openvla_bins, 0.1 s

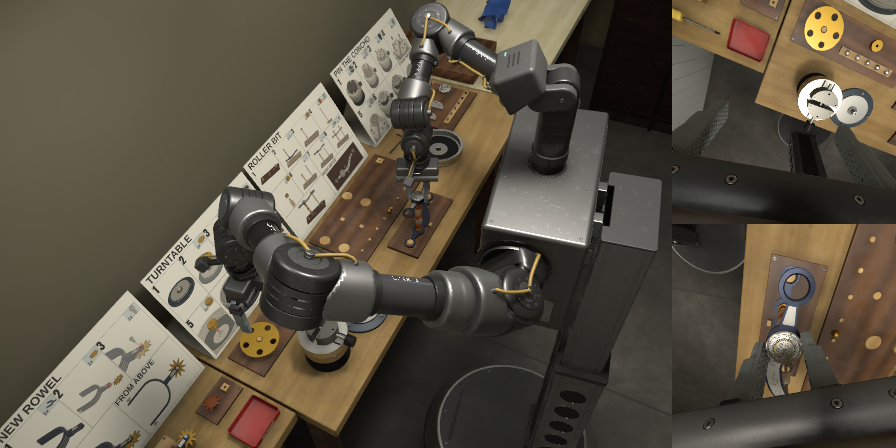R 227 -82 1682, 11 65 75, -99 -1 16, 35. L -160 165 1257, 12 65 75, 36 -73 58, 110. Base. Camera 2261, -12 -65 -75

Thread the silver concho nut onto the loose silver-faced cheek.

128 128 128 133 156 159 0 128 128 128 128 128 128 255 128 128 128
